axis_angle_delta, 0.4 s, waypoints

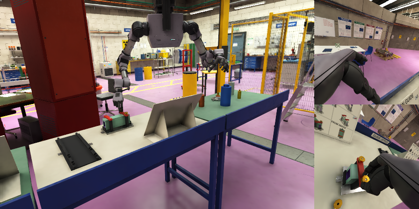R 239 -404 128, -1 2 -100, 100 -4 -1, 17, tips 15 30 124, 22 61 125, 5 62 125, -12 43 55, -28 40 51. L 459 262 427, 40 -63 -66, -92 -32 -24, 96, tips 15 12 123, 26 -105 124, 5 -106 125, -16 -106 122, -40 -102 103. Base. Camera 1669 -280 569, -95 11 -28, 12 99 -4

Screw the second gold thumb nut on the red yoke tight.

right position: 0.0 -0.1 0.0; rotation: -0.02 0.00 -1.00 45.8; gripper: 0.2; thumb: 0.5 3.3 -1.5; index: -0.1 -1.8 -0.8; middle: 0.0 -1.7 -0.9; ring: 0.0 0.0 0.0; little: 0.0 0.0 0.0
left position: 0.0 0.0 0.0; thumb: 0.0 0.0 0.0; index: 0.0 0.0 0.0; middle: 0.0 0.0 0.0; little: 0.0 0.0 0.0
base: 0.0 0.0 0.0
